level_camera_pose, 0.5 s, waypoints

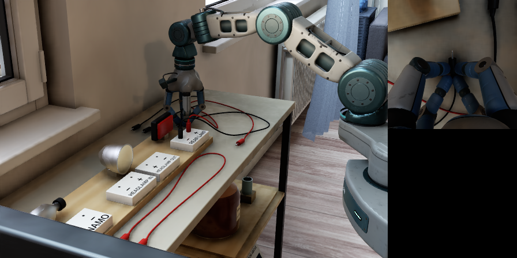R -27 558 1475, -1 100 0, -13 0 99, 12, tips 0 -18 157, 18 0 157, 0 13 155, -12 0 155. Base. Camera 576, 0 37 93, 100 0 0
R493640619499600500487500599012t500500500i500500500m500500500r500500500 B500500500

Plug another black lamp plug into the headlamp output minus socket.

R494633619500600500487500599000t500504498i493500497m500499499r501500500
